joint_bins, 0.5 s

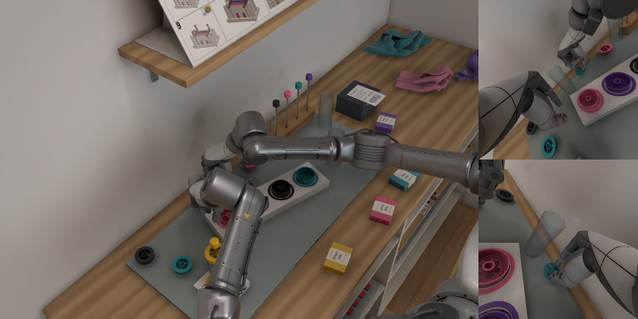R joints 72 15 -45 67 46 -73 24, 809 45 72, 0 0 -100, 87 50 0, 2, tips 16 37 134, 17 63 135, 7 49 68, -11 46 61. L joints 68 58 -55 112 60 -75 52, 699 184 136, 0 0 -100, -96 28 0, 9, tips 16 -33 134, 17 -68 136, 7 -47 81, -11 -44 71. Torso joints 646. Base. Camera 92 701 1084, 50 -52 -69, -76 -64 -6

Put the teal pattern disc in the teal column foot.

105 156 139 196 127 98 143 0 128 128 127 128 128 128 128 128 128 128 128 128 128 128 128 128 128 128 128 21 128 128 128 128 128 128 128 128 128 128 128 128 128 128 128 128
